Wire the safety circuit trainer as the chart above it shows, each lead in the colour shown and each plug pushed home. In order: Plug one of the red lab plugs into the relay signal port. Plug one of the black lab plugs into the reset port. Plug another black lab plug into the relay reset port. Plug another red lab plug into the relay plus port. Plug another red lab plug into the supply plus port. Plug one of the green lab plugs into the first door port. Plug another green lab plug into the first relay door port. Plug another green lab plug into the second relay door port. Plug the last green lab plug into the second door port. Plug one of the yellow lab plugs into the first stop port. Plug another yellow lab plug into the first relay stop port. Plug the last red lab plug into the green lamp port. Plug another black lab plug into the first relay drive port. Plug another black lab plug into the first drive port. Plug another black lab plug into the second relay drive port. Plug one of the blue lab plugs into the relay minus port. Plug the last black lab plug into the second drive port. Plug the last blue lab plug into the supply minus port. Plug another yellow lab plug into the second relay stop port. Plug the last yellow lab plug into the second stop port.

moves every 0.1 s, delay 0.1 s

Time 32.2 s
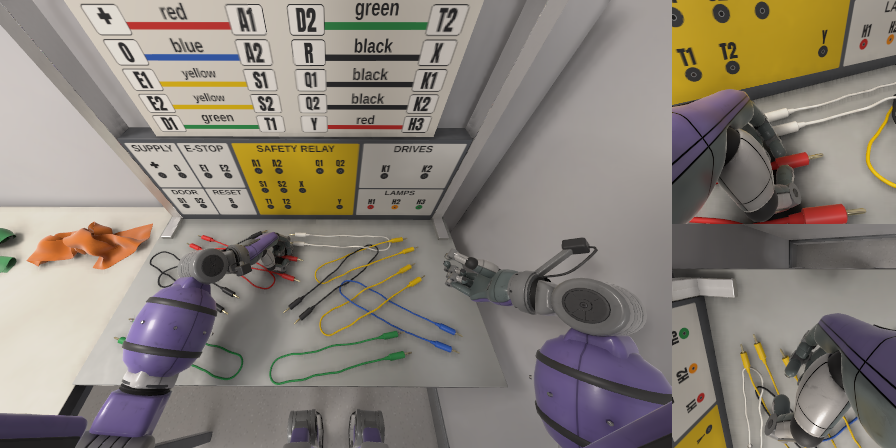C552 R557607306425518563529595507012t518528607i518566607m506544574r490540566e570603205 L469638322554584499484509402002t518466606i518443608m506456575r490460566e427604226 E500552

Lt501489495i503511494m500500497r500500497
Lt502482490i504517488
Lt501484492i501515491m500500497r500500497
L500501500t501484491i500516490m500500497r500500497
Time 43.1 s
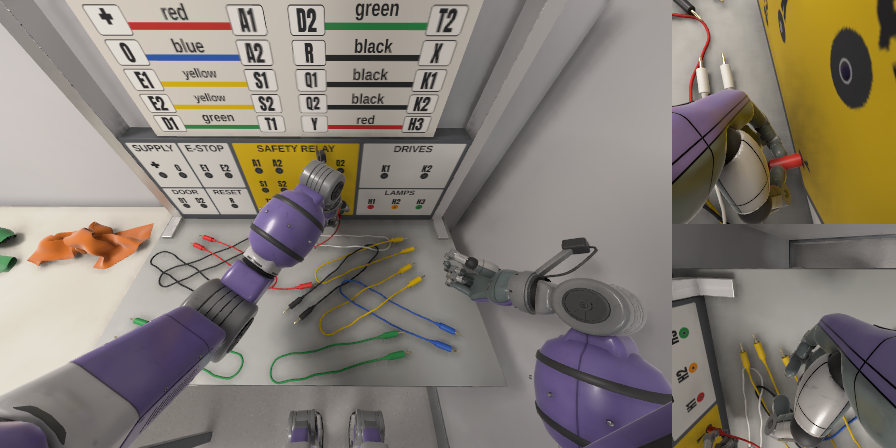C552 R557607306425518564529595507012t518528607i518566607m506544574r490540566e570603206 L504624353562566543571430506000t511464605i518444609m506454563r490456556e455593272 E500552

L500498512
hold
hold
hold
L500499504501500500500t505489495i503512493
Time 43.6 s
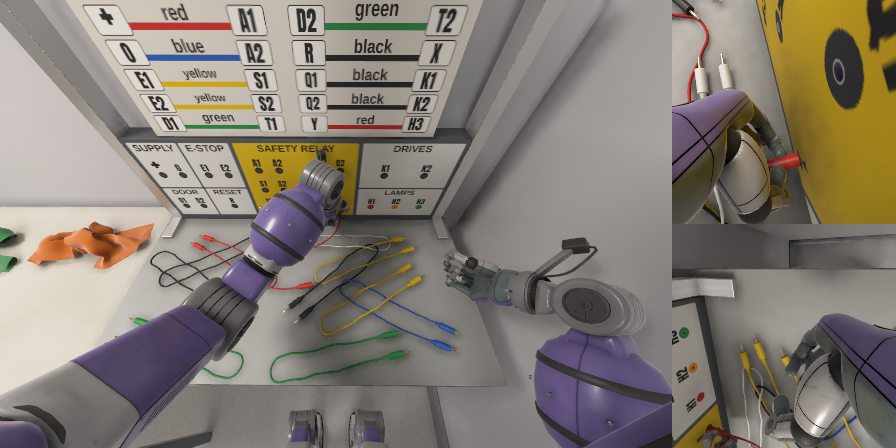C552 R557607306425518564529595507012t518528607i518566607m506544574r490540566e570603206 L504624353562566543571430506000t511464605i518443609m506454563r490456556e455592272 E500552

L499498496500500500500t500499500i500502500
L493493485t500501500i500499500
L485487473t499502499i500499499e481510486
L472482460500502500500t499502499i500499499e467513478
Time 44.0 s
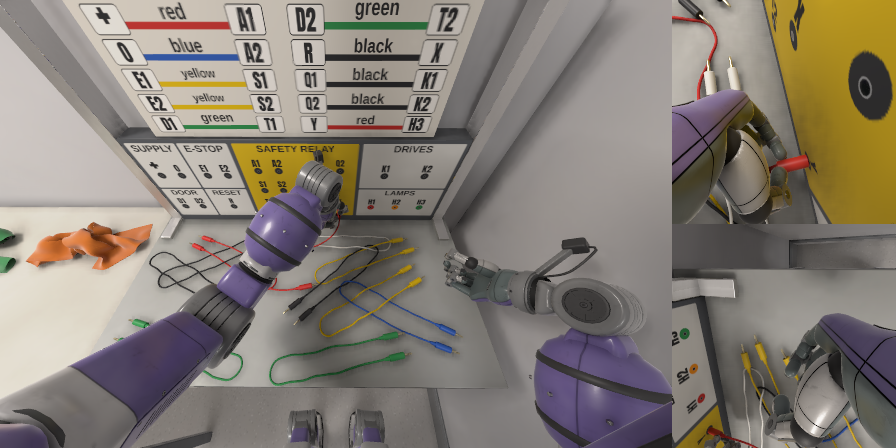C552 R557607306425518563529595507012t518528607i518566607m506544574r490540566e570603205 L502622348562566544571430506001t512465605i518442609m506454563r490456556e453594269 E500552

L461480452501504500500t502507501i499492499m500501505r500502504e454512472
L452483451501507500500t504506502i499492499m500502507r500501505e442506469
L447485454501509500500t505503501m500502507r500501505e437499466
L443487459501511500500m500500506r500501505
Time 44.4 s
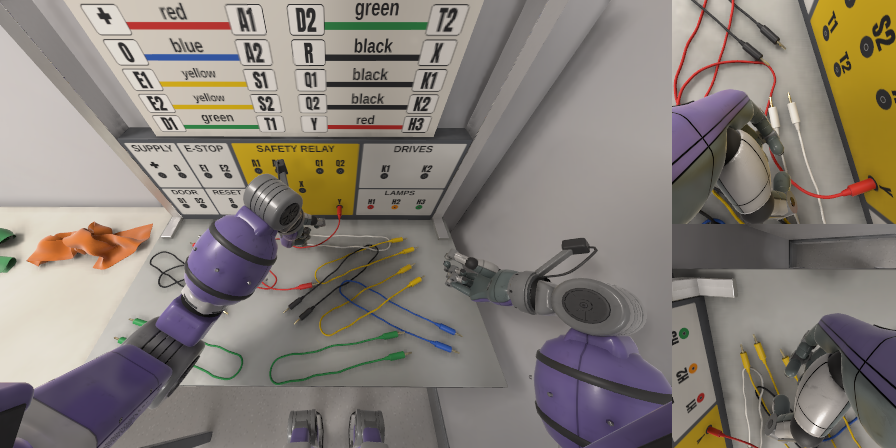C552 R557607306425518563529595507012t518528607i518566607m506544574r490540566e570603205 L482613327565565540571430498011t515472606i517435608m506456569r490458561e428598254 E500552

L439489462501512500500t502500500m500500504r500501504
L437490465501512499500m500500503r500501503
L439490469502512499500r500501502
L447491474502512500500
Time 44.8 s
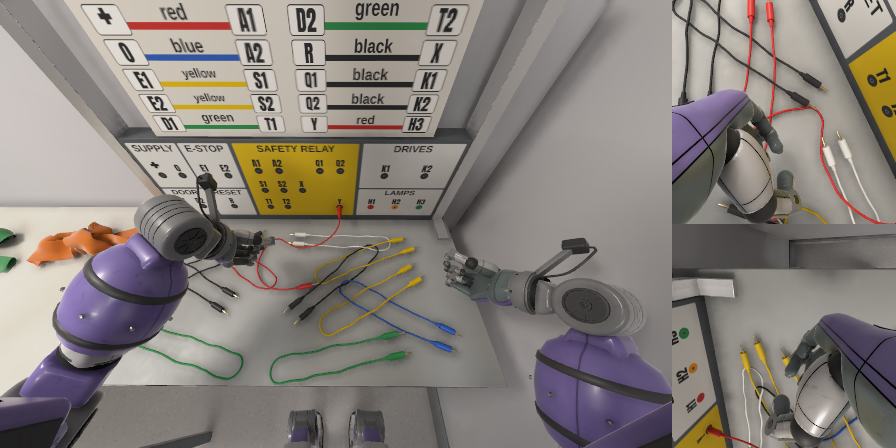C552 R557607306425518563529595507012t518528607i518566607m506544574r490540566e570603205 L456609311572563530569429484011t517471606i517434608m507457574r490459565e403590233 E500552

L461493480501511500500
L478496489501506500500e481482480
hold
hold
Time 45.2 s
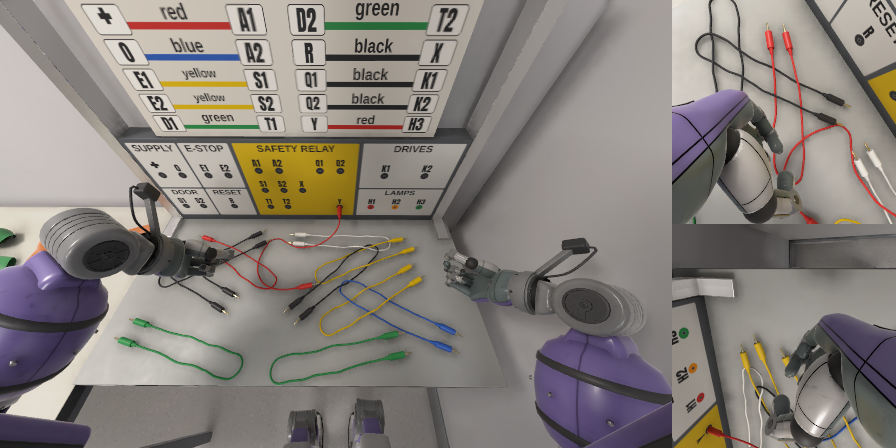C552 R557607306425518563529595507012t518528607i518566607m506544574r490540566e570603205 L445606305575562524567429476011t517472606i517434608m507457574r490460566e394582223 E500552

hold
hold
B500503500
B500508500
B500514500
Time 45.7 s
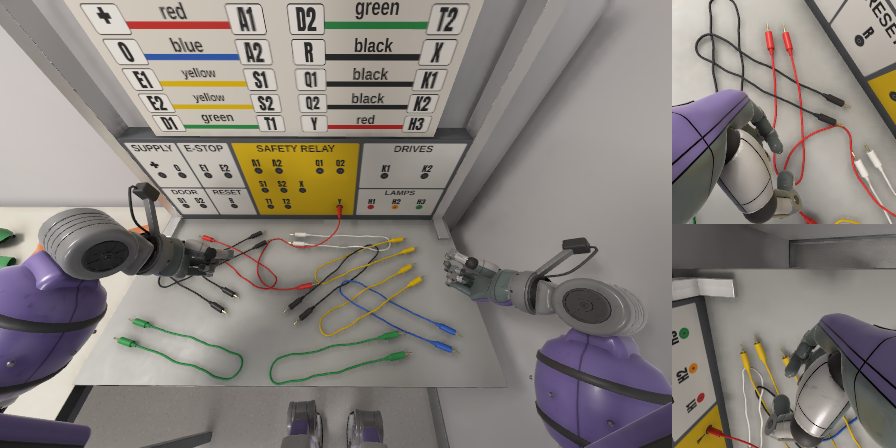C552 R557607306425518563529595507012t518528607i518566607m506544574r490540566e569603205 L445606305574563524567430476011t517472606i517434608m507457574r490460566e394582224 E500552

B499520499
B499525499
B499529499
B500532499
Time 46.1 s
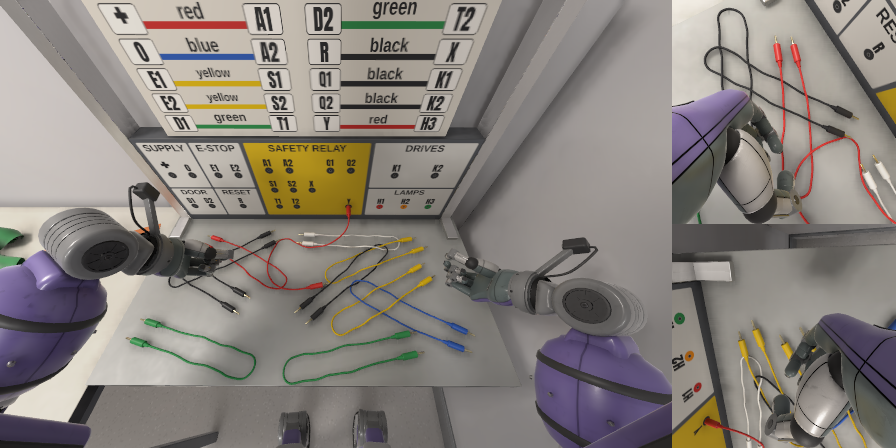C552 R557607306425518563529595507012t518528607i518566607m506544574r490540566e568603205 L445606305574563524567430476011t517472606i517434608m507457574r490460566e392582224 E500552

B500535499
B499535499
B499536499
B499535499
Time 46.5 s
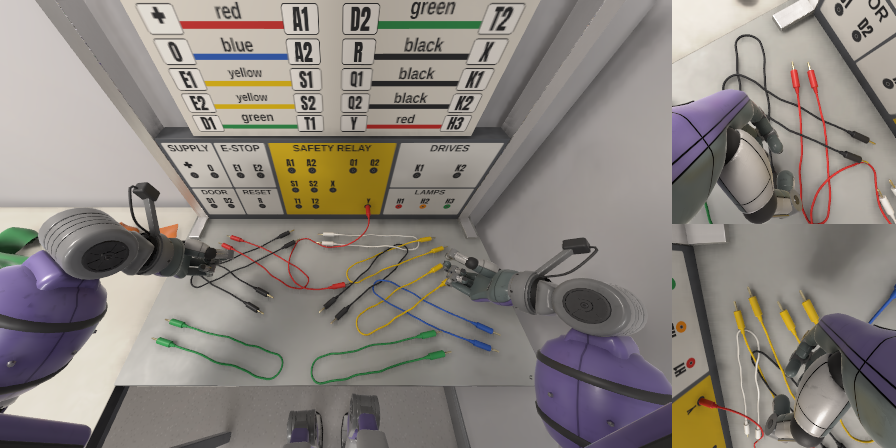C552 R557607306425518563529595507012t518528607i518566607m506544574r490540566e568603205 L445606305574562524567429476011t517472606i517434608m507457574r490460566e392582223 E500552

B499533499
B499530499
B500527499
B500522499
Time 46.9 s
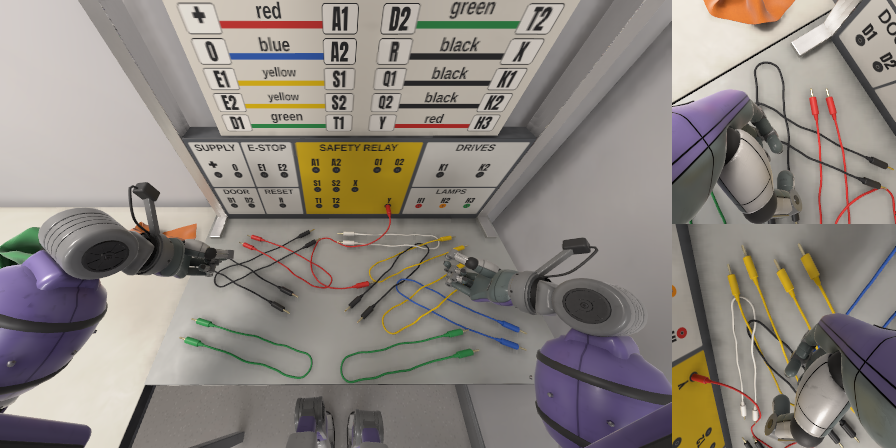C552 R557607306425518564529595507012t518528607i518566607m506544574r490540566e570603205 L445606305574562524567429476011t517472606i517434608m507457574r490460566e395582224 E500552

B500517499
B500511500
B500505500
hold
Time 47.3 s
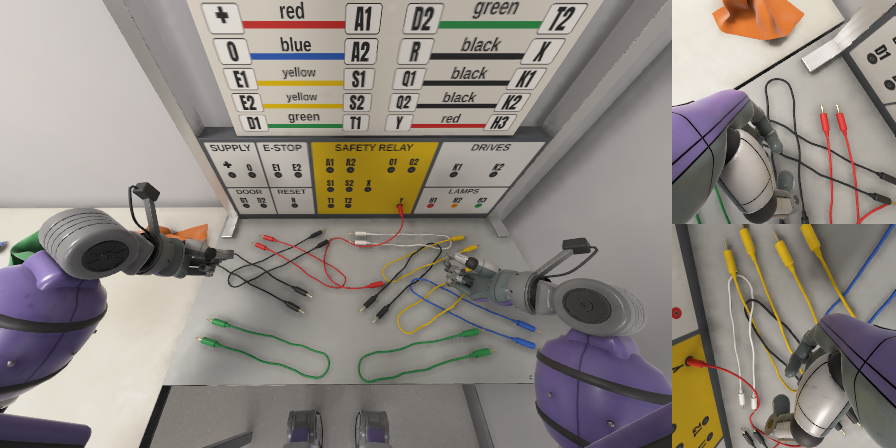C552 R557607306425518564529595507012t518528607i518566607m506544574r490540566e570603205 L445606305575562524567429476011t517472606i517434608m507457574r490460566e395582224 E500552

hold
hold
hold
R499500501500493496500 L502501502501502502500
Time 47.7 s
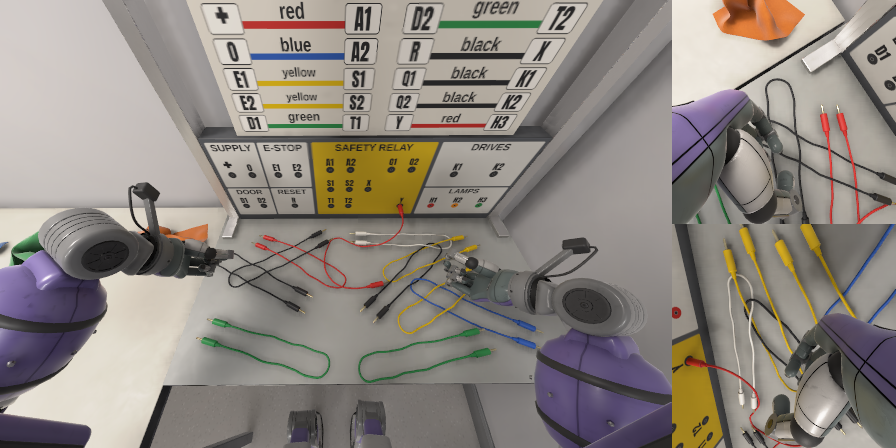C552 R557607306425518563529595507012t518528607i518566607m506544574r490540566e570603205 L445606305574562524567429476011t517472606i517434608m507457574r490460566e394582224 E500552

R499501502501486492500 L506502505502503504500
R499501504502479489500 L509502508503505506500
R498501504503474486500 L511503508504506507500
R497500505504472485500 L512503509504507508500
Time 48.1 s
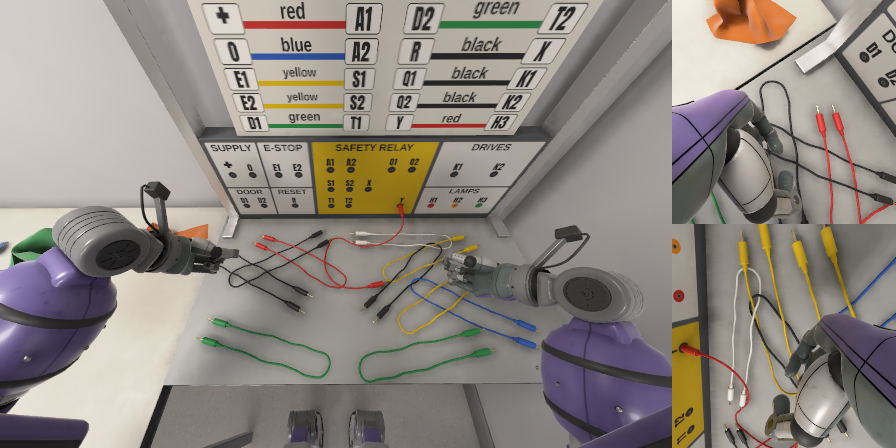C552 R556608306417525549537592515012t518528607i518566607m506544574r490540566e577602209 L447607307572566522569434471011t517472606i517434608m507457574r490460566e395583227 E500552

R497501504505471484500 L512503509504507508500
R497501505506471484500 L513503510505507508500
R496501505507471484500 L515504511506507508500
R496501506508472485500 L516504512506507508500
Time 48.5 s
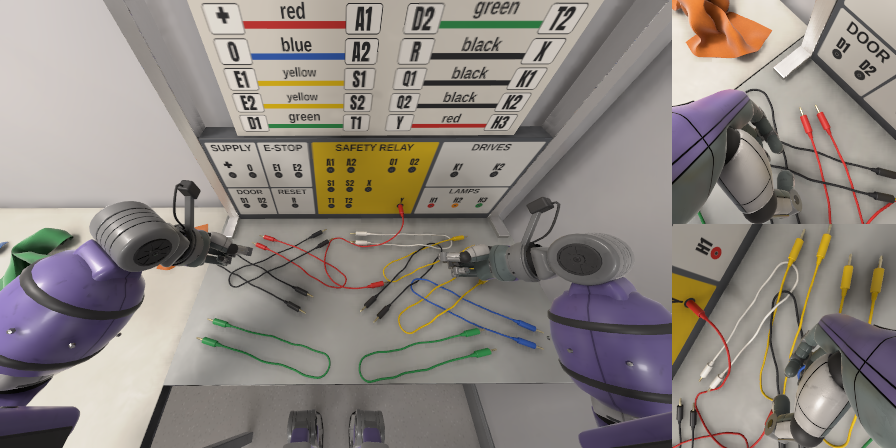C552 R554609307412546510546578542012t518528607i518566607m506544574r490540566e593595222 L453609312565574519573446458011t517472606i517434608m507457574r490460566e398585235 E500552

R496501506509472485500 L516504512506507507500
R495501506510472486500 L516505512505508507500
R494501506511472487500 L517506513506508507500
R494502506512472487500 L518506515507507507500
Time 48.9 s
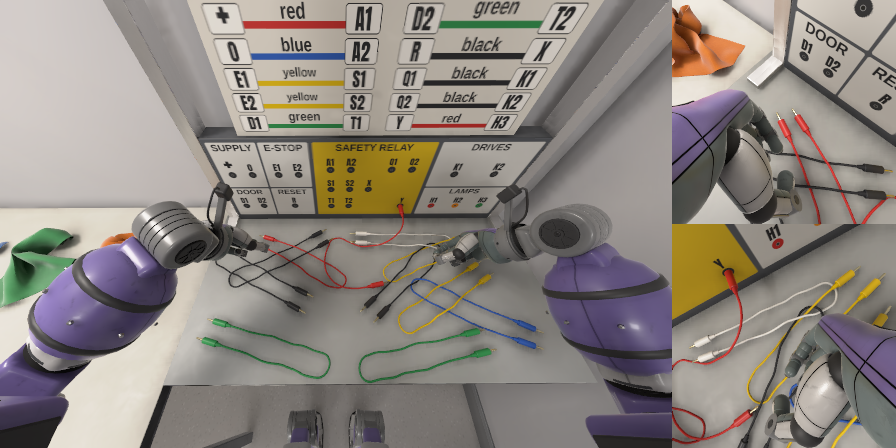C552 R553610308426565483537561570012t518528607i518566607m506544574r490540566e600589231 L460611317558579518573458446011t517472606i517434608m507457574r490460566e403588242 E500552

R494502506514472487500 L518506515507507507500
R494501506515473489500 L518507515507508507500
R494501506516473490500 L518508515508508506500
R494502506517473491500 L517508514508507506500
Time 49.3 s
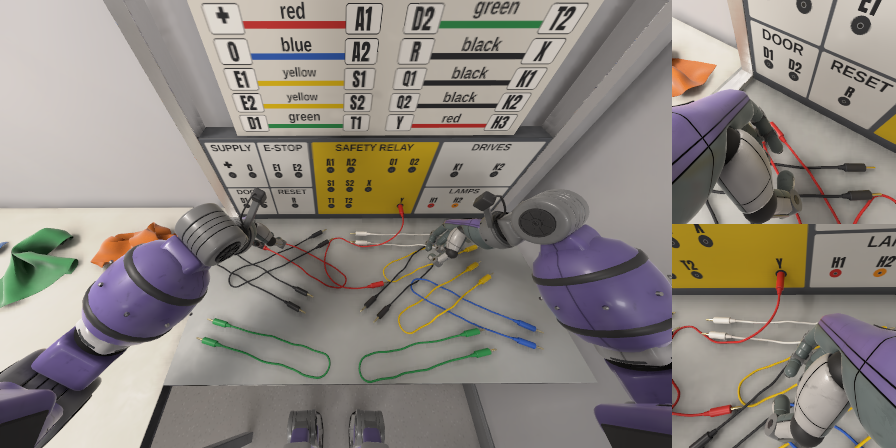C552 R551612310450582472512539591012t518528607i518566607m506544574r490540566e602586236 L467614324552583520570472434011t517472606i517434608m507457574r490460566e409591247 E500552

R494502505518473492500 L517509514508508506500
R495501505519474494500 L516510515508508506500e507502508
R495501504520474495500 L515511515509508506500
R495501504521474497500 L514513514509508505500
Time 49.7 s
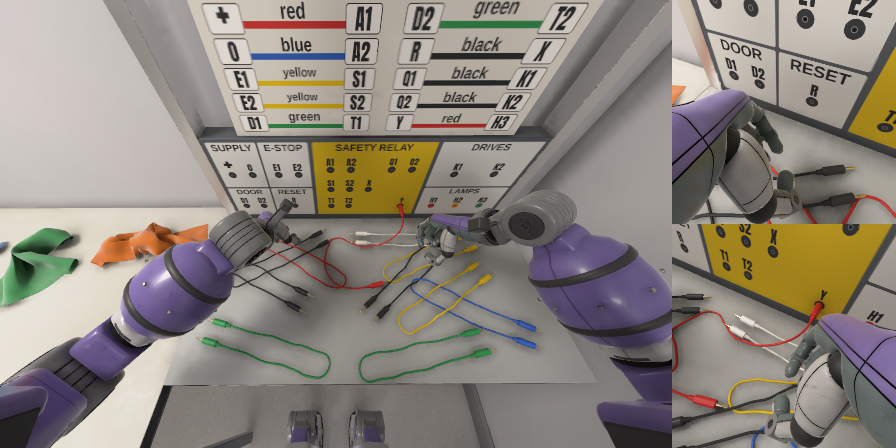C552 R550613313468592478481517597012t518528607i518566607m506544574r490540566e604584236 L473618329548585524564485425011t517472606i517434608m507457574r490460566e412592250 E500552

R495502503520475499500e503499490 L513515513508507504500
R497501503516480500500 L511519512506505503500
R498501502512486501500 L508521509504504502500
R499500502507492501500 L504514505
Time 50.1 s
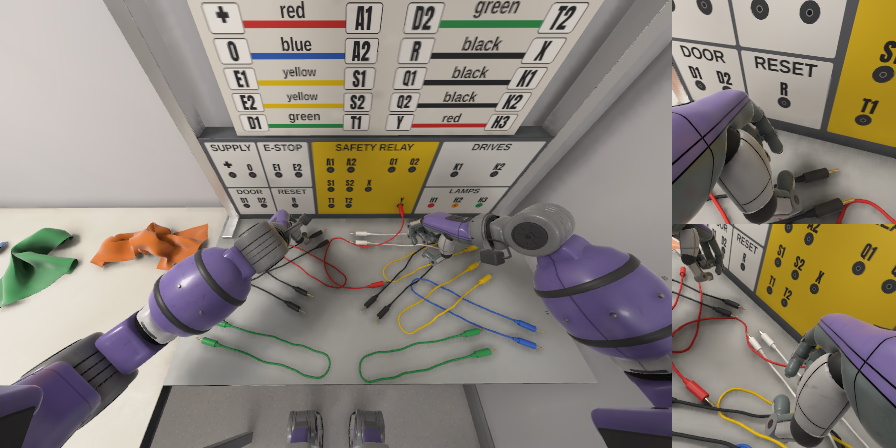C552 R548613315476597496446490583012t518528607i518566607m506544574r490540566e606583232 L479626336544585529556499417011t517472606i517434608m507457574r490460566e416594251 E500552

hold
hold
hold
L504504504495500499500
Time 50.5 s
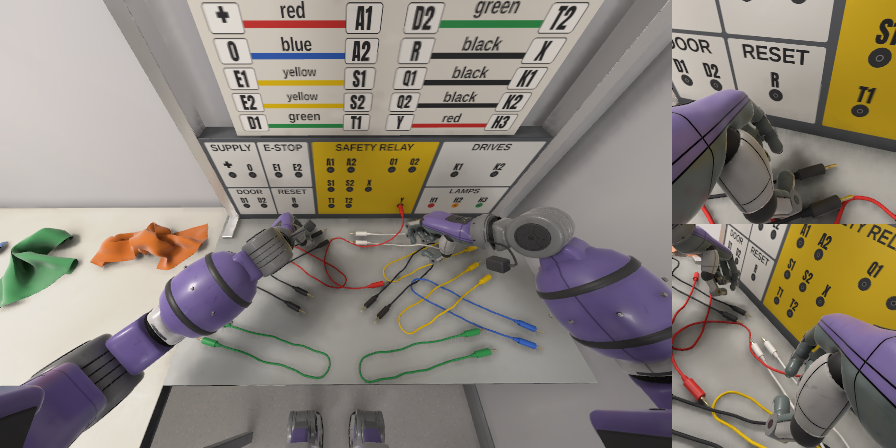C552 R548613315475597499442486580012t518528607i518566607m506544574r490540566e606583232 L480628337544585529555500416011t517472606i517434608m507457574r490460566e417594251 E500552

L508509507490501498500
L511513509491501498500
L511517508494501499500
L508517505e509500507
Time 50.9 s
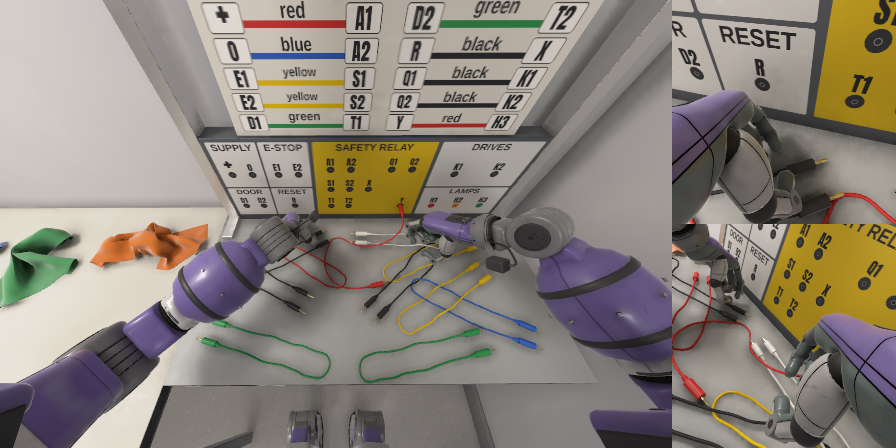C552 R548613315475597499442486581012t518528607i518566607m506544574r490540566e606583232 L484634340547586518554489416011t517472606i517434608m507457574r490460566e422595256 E500552

L503514503499500500500
L500507501
L500504499
hold
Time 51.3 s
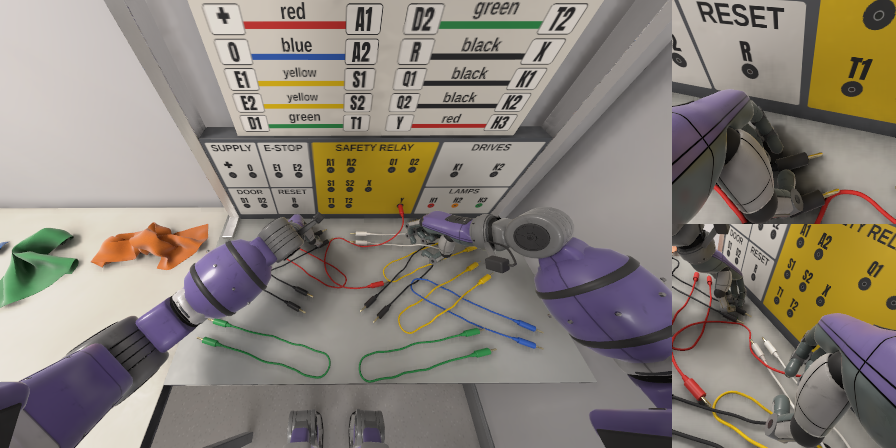C552 R548613316475597499442486581012t518528607i518566607m506544574r490540566e606583232 L485637341547586517554487417011t518472606i517434608m507457574r490460566e423595257 E500552

hold
hold
Lt499497500i500503500
Lt500495500i501505500
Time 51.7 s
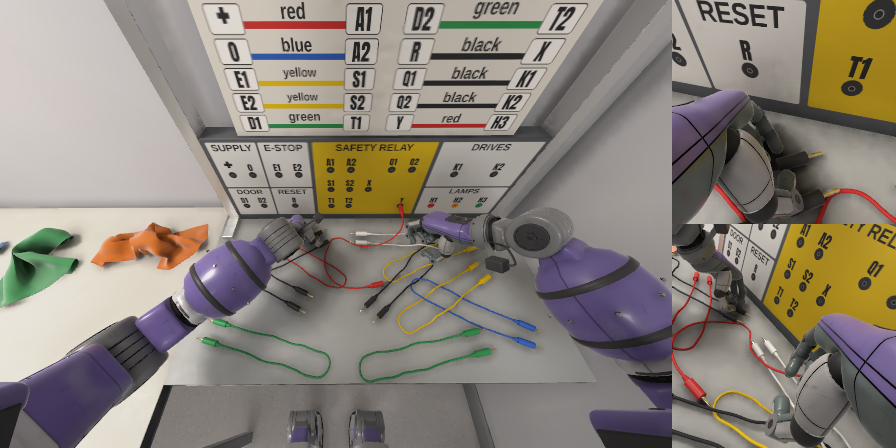C552 R548613315475597499442486581012t518528607i518566607m506544574r490540566e606583232 L485637341547586517554487417011t518471606i517435608m507457574r490460566e423595257 E500552

L500504500i501505500
Lt499497500i500505500
Lt499498500i500505500
Lt499498500i501505500
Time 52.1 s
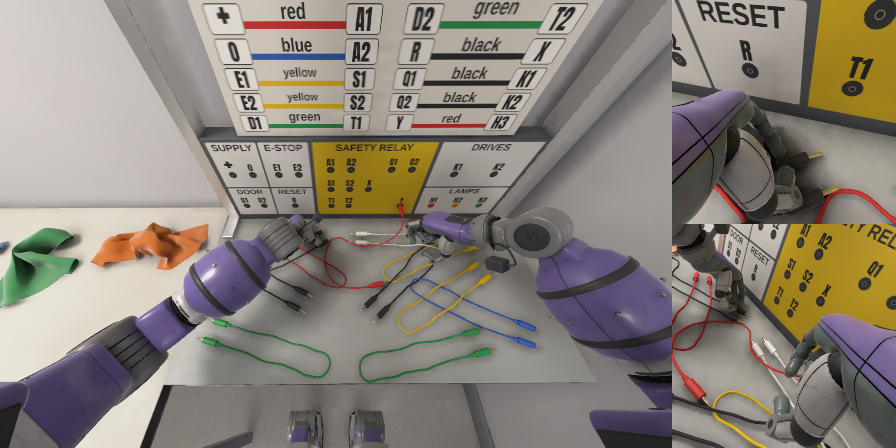C552 R548613315475597499442486581012t518528607i518566607m506544574r490540566e606583232 L485637341547586517554487417004t519467606i518441608m507457574r490460566e423595257 E500552

Lt499497500i501505500
Lt499498500i500501500
Lt500494497i501507496m500500499r500500499
Lt501486492i503513491m500500497r500500497
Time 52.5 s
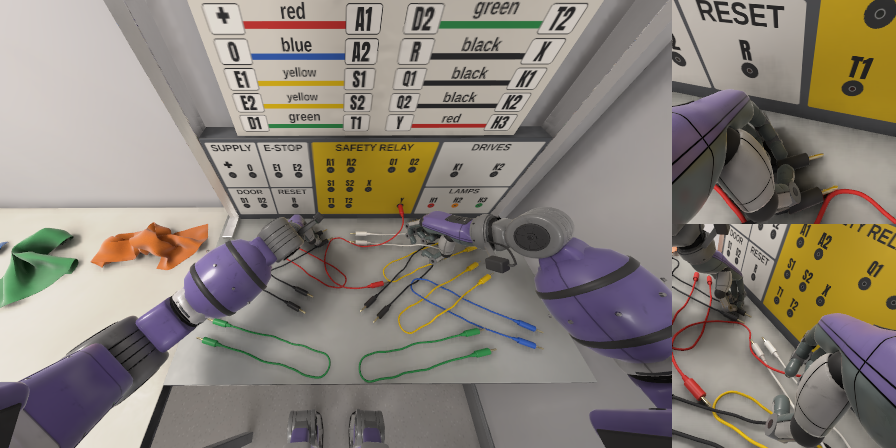C552 R548613315475597499442486581012t518528607i518566607m506544574r490540566e606583232 L485637341547586517554487417001t519466606i519444608m507457574r490460566e423595257 E500552

Lt501481488i504518487
Lm500500497r500500497
Lt502479487i505520486m500500497r500500497
Lm500500497
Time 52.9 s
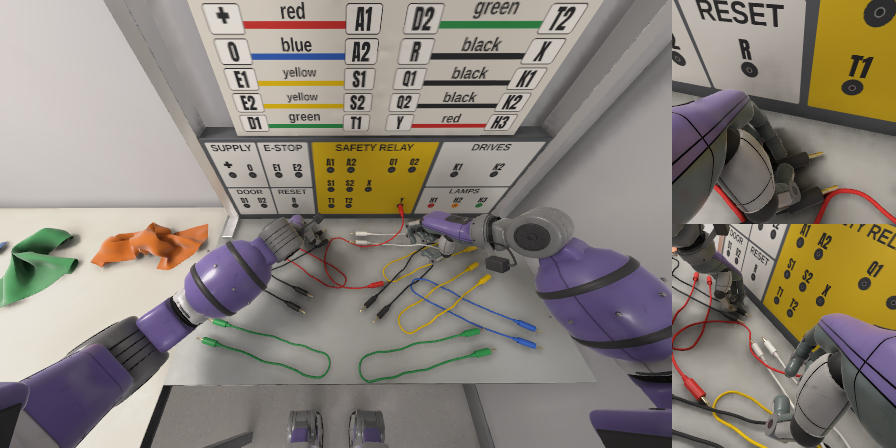C552 R548613315475597499442486581012t518528607i518566607m506544574r490540566e606583232 L485637341547587517554488417000t519465606i518444608m507456570r490460562e423595257 E500552

L500503499m500500497r500500497
hold
Lm500500497r500499497
hold
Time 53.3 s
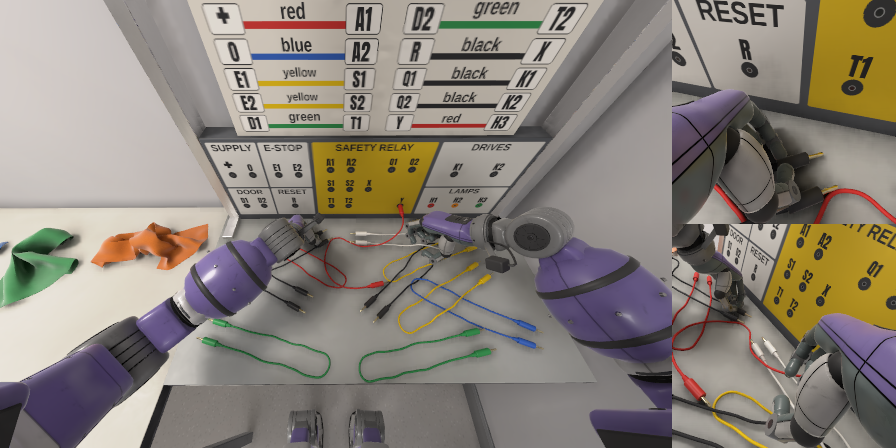C552 R548613315475597499442486581012t518528607i518566607m506544574r490540566e606583232 L485637341547587517554488417000t519465606i518444608m507456566r490459558e423595257 E500552

Lm500500497r500499498
L498502498
L489497492
R500500500 L476491485m500499499r500498499
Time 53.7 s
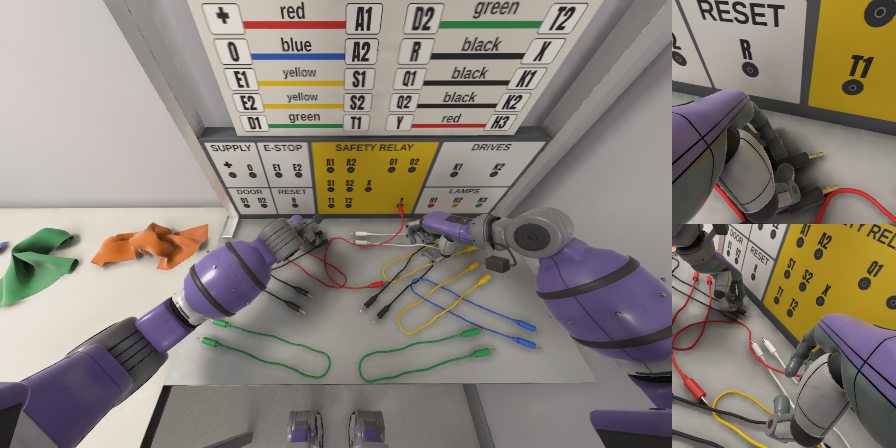C552 R548613315475597499442486581012t518528607i518566607m506544574r490540566e606583232 L484637340547587517554488417000t519465606i518444609m507456564r490458556e422595257 E500552

L465481478t501481489i504519487
L461474472499499499500t501484491i504516489m500499499
L466469473495492496500t501482489i504518487e467483483
L475467477491483493500t502480488i505519486e481488492
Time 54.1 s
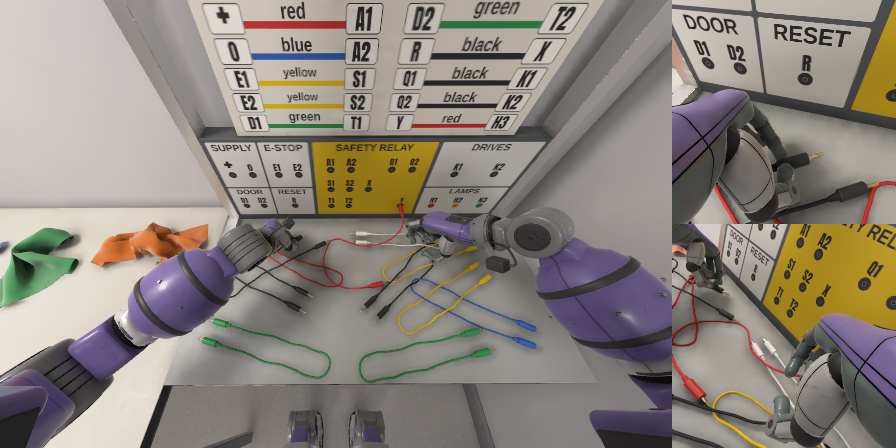C552 R548613315475597499442486581012t518528607i518566607m506544574r490540566e606583232 L468627329548586518557484420001t519466607i518444609m507455562r490457555e406589247 E500552

L487473484488477490500t502479487i505520485e499499501
L497481492487474488500e513508507
L504489499487472486500e523513510
L507494504489472485500
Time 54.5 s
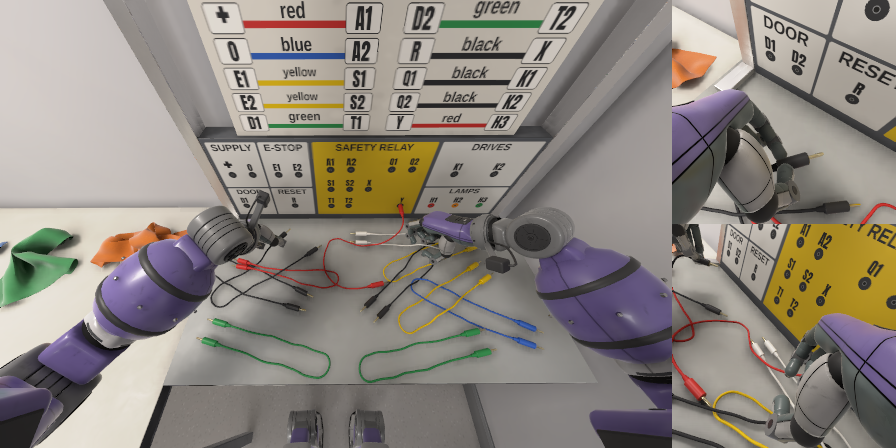C552 R548613315475597499442486581012t518528607i518566607m506544574r490540566e606583232 L465618324554581521575464445001t519465607i518444609m507455562r490457555e406589247 E500552

L509500508491472483500
L510505512493473483500
L510511518495474483500
L510513525497475484500
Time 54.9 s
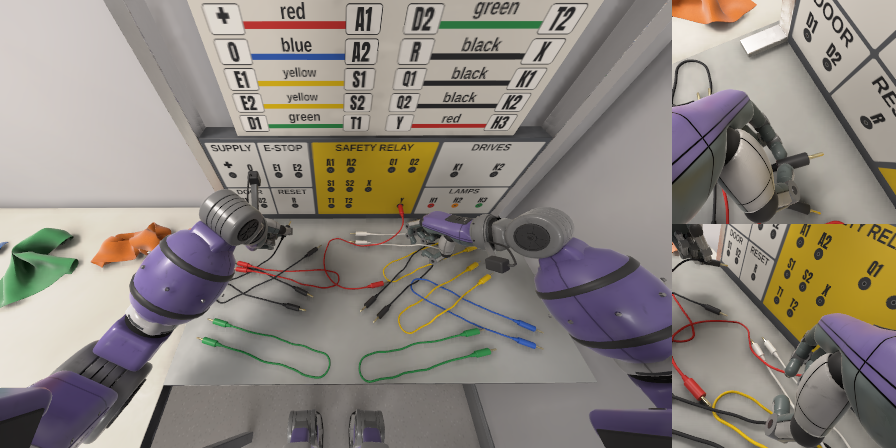C552 R548613315475597499442486581012t518528607i518566607m506544574r490540566e606583232 L469618329562570536578439484001t519465607i518444609m507455562r490457555e419596249 E500552

L507513531498483490500e523504514
L504511533499493496500e514497520
L502507522500498499500
hold
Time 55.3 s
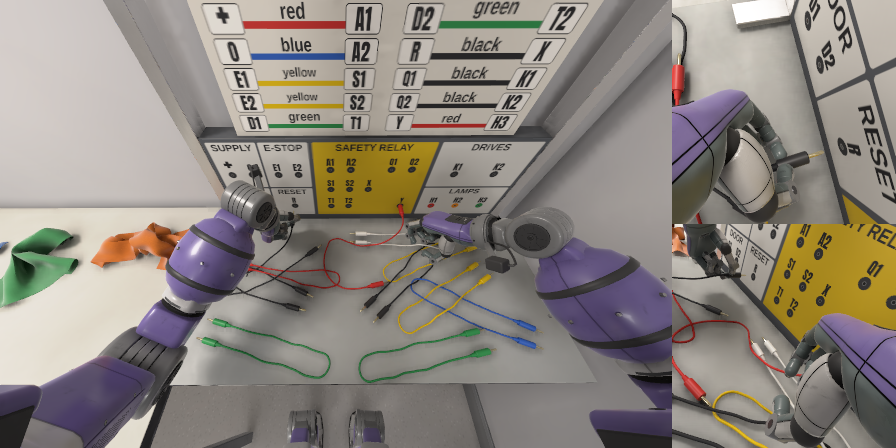C552 R548613315475597499442486581012t518528607i518566607m506544574r490540566e606583231 L472623343562563547571429501001t518465607i518444609m507455562r490457555e430598256 E500552

Lt501482488i504519486
Lt501486492i503515490
Lt500491495i502511493m500499499r500500499
hold
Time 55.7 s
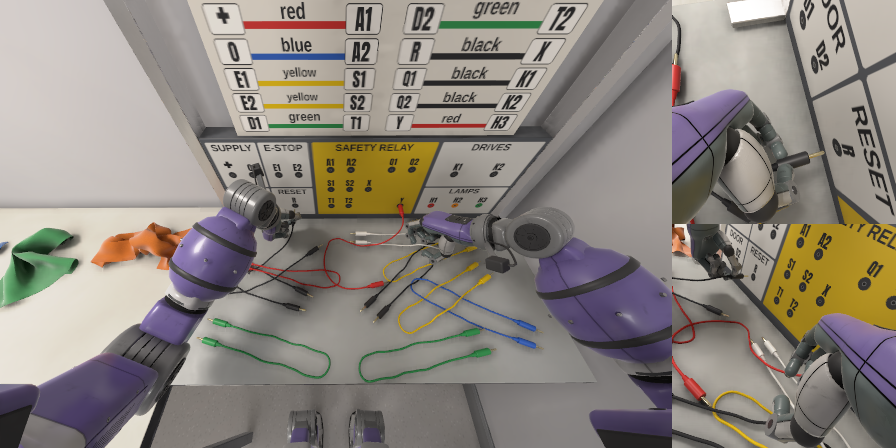C552 R548613315475597499442486581012t518528607i518566607m506544574r490540566e606583232 L472623343562563547571429501001t518465607i519444609m507455562r490457555e430598256 E500552

hold
L500500502499500500500i502510493m500501501r500500501
L499500504498501500500
L499500504498501500500
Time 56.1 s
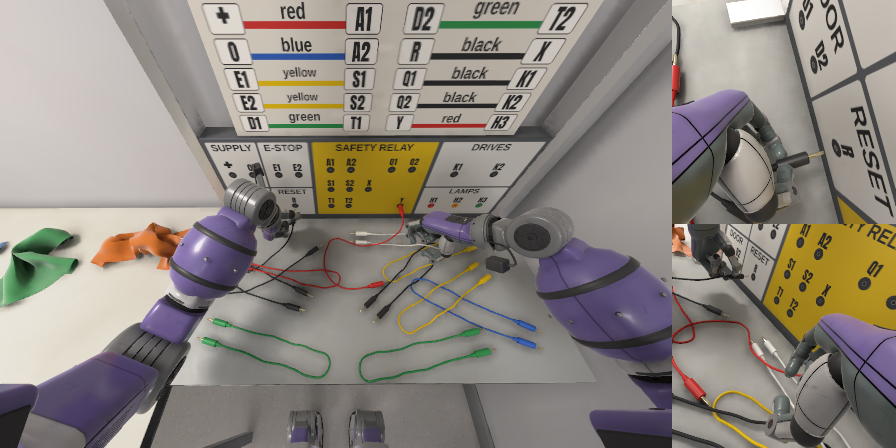C552 R548613315475597499442486581012t518528607i518566607m506544574r490540566e606583232 L472623343562563547571429501001t518466607i518444609m507455562r490457555e430598256 E500552

L499500504498501500500
L500500504498501500500
L500500504498501500500
L500499504
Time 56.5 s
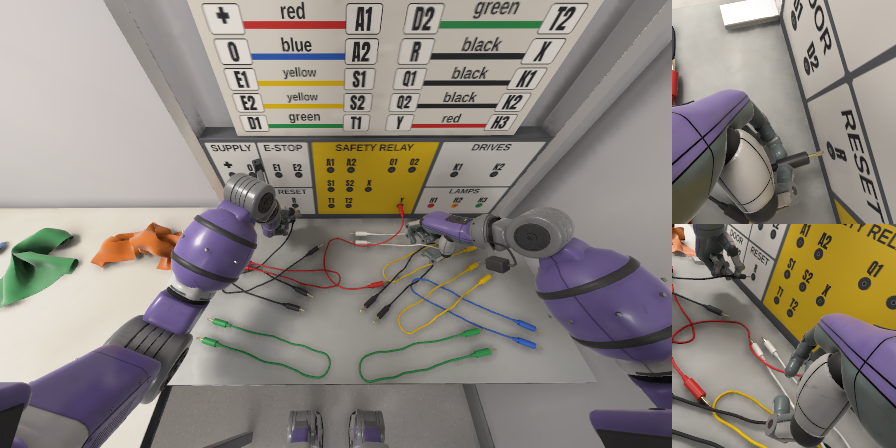C552 R548613315475597499442486581012t518528607i518566607m506544574r490540566e606583232 L472624345563564544571429502001t518466606i518444609m507455562r490457556e430597259 E500552

L500499504
L500500504
L500500504
L500500504
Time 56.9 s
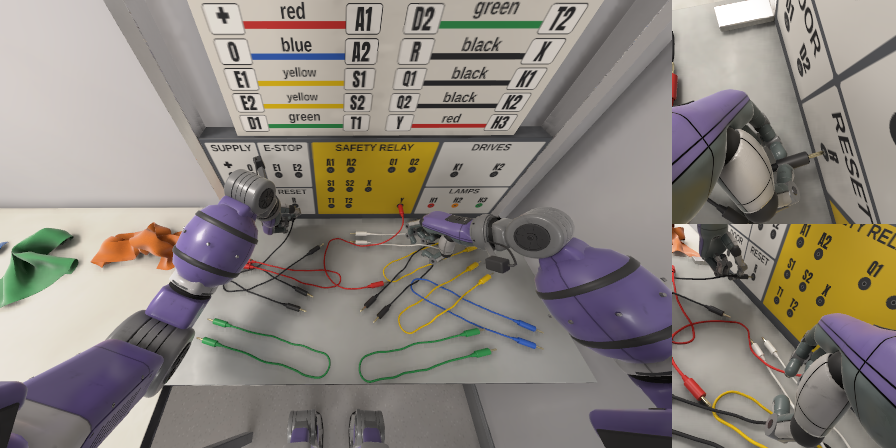C552 R548613315475597499442486581012t518528607i518566607m506544574r490540566e606583232 L472623347563565543571429502001t518466606i518444609m507455562r490457556e431596260 E500552

L500500504
hold
hold
hold
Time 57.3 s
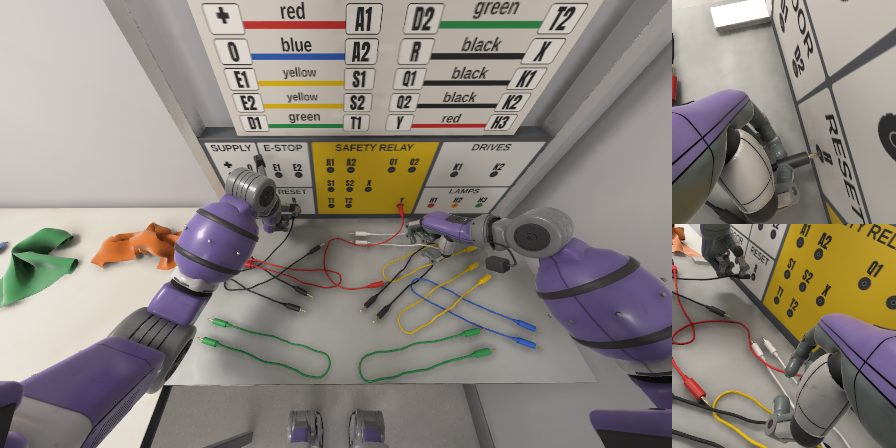C552 R548613315475597499442486581012t518528607i518566607m506544574r490540566e606583232 L472623348563565543571429502001t518466606i518444608m507455562r490457556e431596262 E500552

hold
L500500502
L500500504
L500500505t501489495i502512493
L500500506t502487493i503514491
